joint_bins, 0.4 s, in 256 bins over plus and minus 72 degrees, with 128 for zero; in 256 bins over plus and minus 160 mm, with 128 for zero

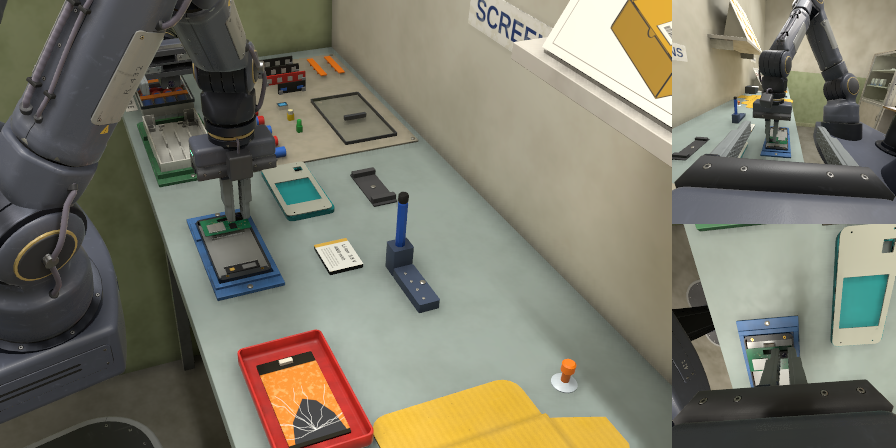R joints -11 31 13 120 -37 45 -25, 363 -93 37, 0 0 -100, 98 -21 0, 11. L joints 20 37 2 110 53 89 -148, 371 100 163, -20 -98 0, -98 20 0, 94. Torso joints 499. Base. Camera -14 -908 640, 46 68 -58, 83 -55 1

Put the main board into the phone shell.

127 130 127 128 126 125 131 0 128 128 128 128 128 128 128 217 128 128 128 128
